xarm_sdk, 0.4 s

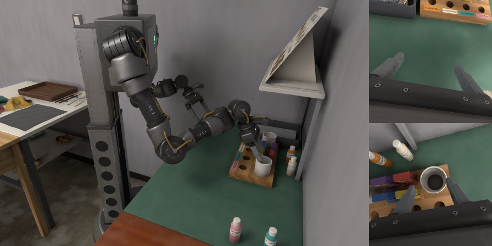R 592 -260 117, 49 -19 -85, -37 -93 0, 66. L 374 87 123, 55 -35 -75, -53 -85 0, 110. Base. Camera 287 -1082 668, -1 89 -45, 100 1 1
right.set_servo_cartesian([592.3, -259.7, 116.8, -179.7, -31.4, -21.6])
right.set_gripper_position(509)
left.set_servo_cartesian([373.7, 87.2, 123.2, 179.8, -41.0, -32.0])
left.set_gripper_position(850)
base.move(0.0, 0.0, 0.0)

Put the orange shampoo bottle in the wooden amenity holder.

right.set_servo_cartesian([622.5, -228.9, 124.3, -179.7, -33.9, -18.8])
right.set_gripper_position(468)
left.set_servo_cartesian([373.7, 87.3, 123.2, 179.8, -41.0, -32.0])
